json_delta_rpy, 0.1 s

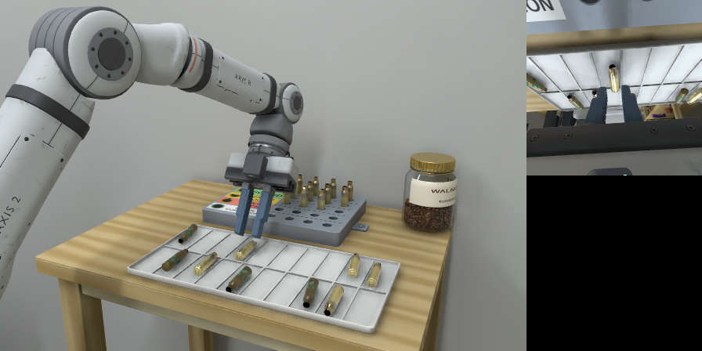R 516 164 43, -44 -37 -82, 64 -77 0, 19. Camera 208 -501 355, 43 86 -29, 89 -45 0

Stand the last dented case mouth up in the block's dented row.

{"arm": {"position": {"x": 0.4, "y": -0.5, "z": -4.1}}}
